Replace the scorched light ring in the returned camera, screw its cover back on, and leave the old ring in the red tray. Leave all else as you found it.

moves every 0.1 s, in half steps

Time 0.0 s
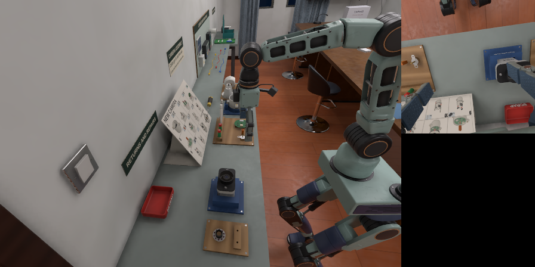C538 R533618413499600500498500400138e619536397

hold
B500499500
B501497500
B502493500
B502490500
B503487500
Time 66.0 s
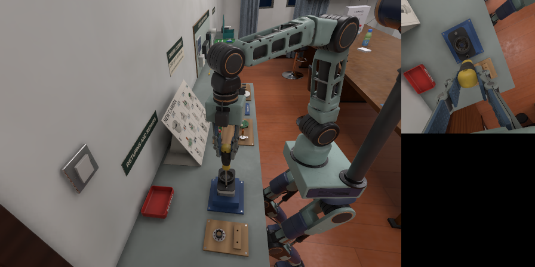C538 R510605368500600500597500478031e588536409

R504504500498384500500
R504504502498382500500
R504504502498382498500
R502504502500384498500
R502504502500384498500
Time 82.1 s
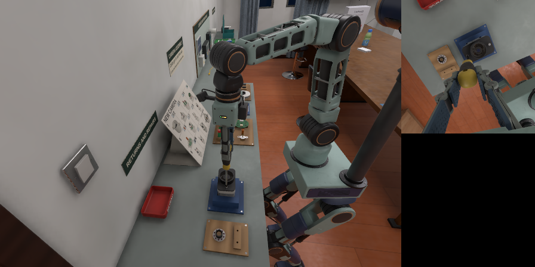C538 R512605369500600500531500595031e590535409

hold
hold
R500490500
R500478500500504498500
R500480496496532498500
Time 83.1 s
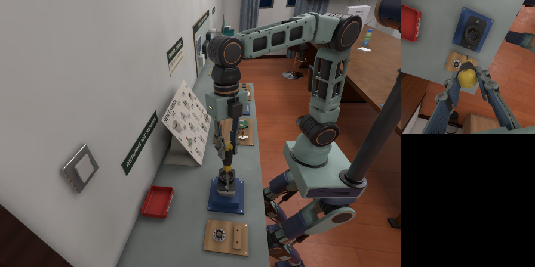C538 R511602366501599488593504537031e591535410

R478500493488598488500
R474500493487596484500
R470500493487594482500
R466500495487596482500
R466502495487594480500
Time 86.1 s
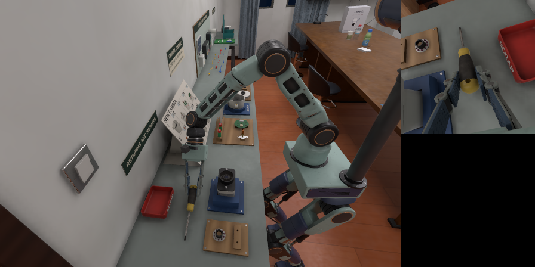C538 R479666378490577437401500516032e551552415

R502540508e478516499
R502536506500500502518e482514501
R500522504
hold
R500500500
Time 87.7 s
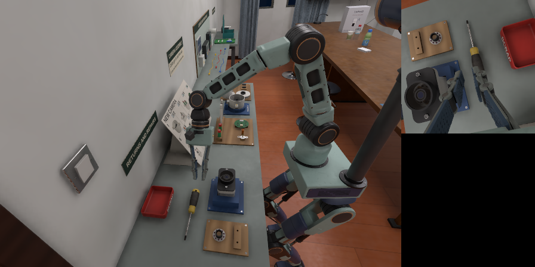C538 R488644383492591460401499516020e571541408

R561454522536500491500
R575478526538500491500
R583494529538500491500
R585500529536500493500
R567514524526498495500
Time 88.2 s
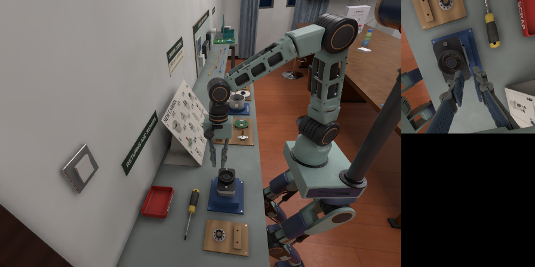C538 R507637390497600492401499516020e590535409

R546522516518498495500
R522518509
R508508502504500498500
hold
hold
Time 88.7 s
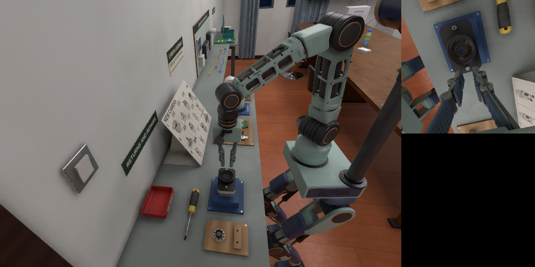C538 R513640392499600500401499516020e592535410

R498514498500500498500
R498526498
R500530500
R502526500
hold
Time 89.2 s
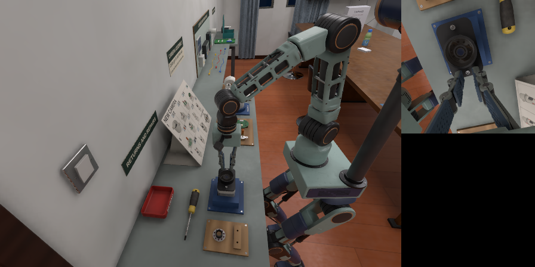C538 R513646392500600501401500516020e589536408

R500504500
R500500500
R500500500498500500480
hold
hold
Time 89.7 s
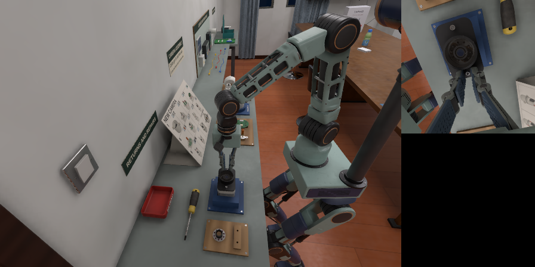C538 R513647391500600500401500516009e589536408

hold
hold
hold
R500498500
R500494500
R500494500
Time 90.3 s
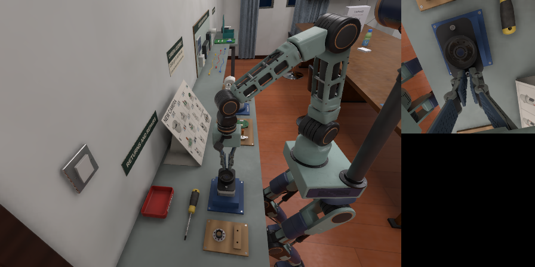C538 R513646392500600500401500516008e589536409

R500496500
hold
hold
hold
R500488500
R500472496
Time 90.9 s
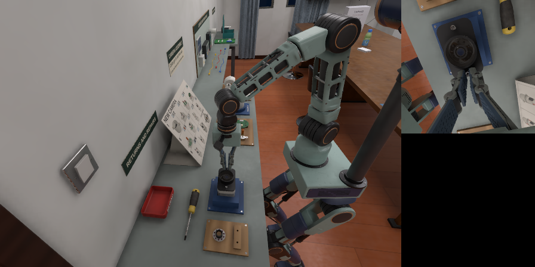C538 R513645392500600500401500516008e590535409

R501458478
R503456456
R506470428
R507490410
R507502400
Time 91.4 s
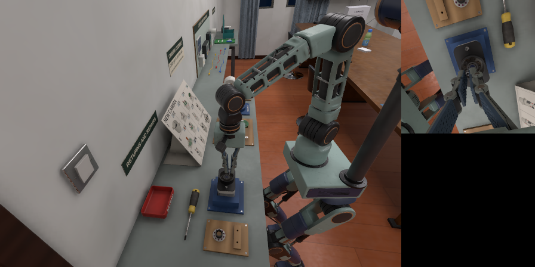C538 R514636377500600500401500516008e591535407

R507504398500500500500
R507512402
R507526408
R506552424
R506574440
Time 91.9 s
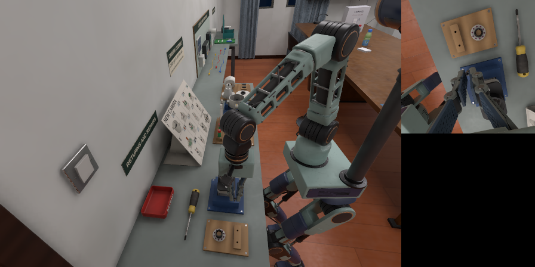C538 R516643352500600501401500516008e583538397

R504586452
R503588460
R503576474
R502560488
R500530498
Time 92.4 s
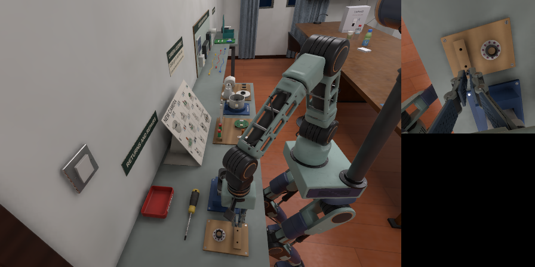C538 R517663342500600500401500516008e574544387

R500510500
hold
hold
R500502500
R502506498
R504510496
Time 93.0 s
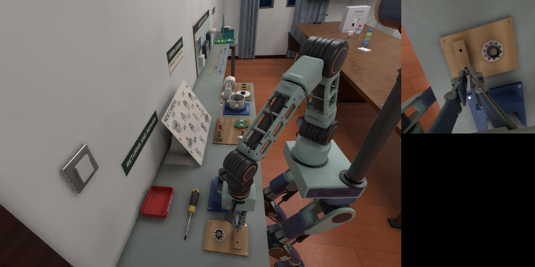C538 R518665342500600500401500516008e573544387

R504510494
R502510496
R502510498
R500512500
R500512500
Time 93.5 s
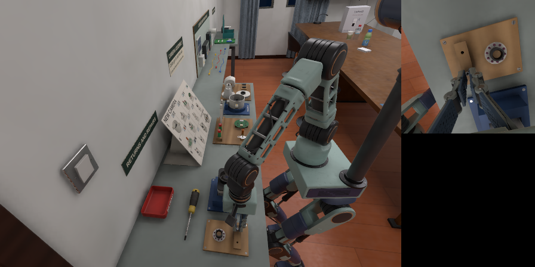C538 R518668341500600500401500516008e572545386

R500508500
hold
hold
R500502500502500500510
R500502500502500500508
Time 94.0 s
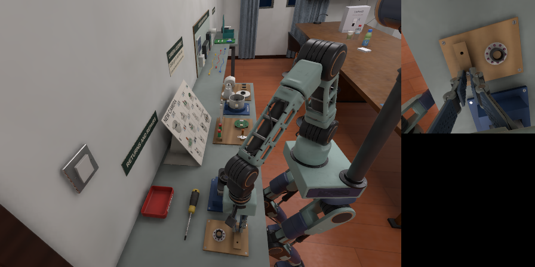C538 R518669341500600500401500516014e572545385

hold
hold
R500500502
hold
hold
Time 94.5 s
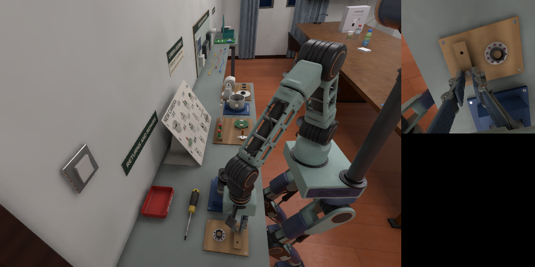C538 R518669342500600500401500516016e572545385

hold
hold
hold
hold
R498468508
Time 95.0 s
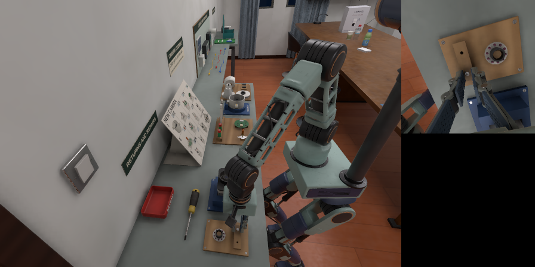C538 R518669342500600501401500516016e572545385

R495434516
R493410522
R491400526500500500504
R489400536
R486410550
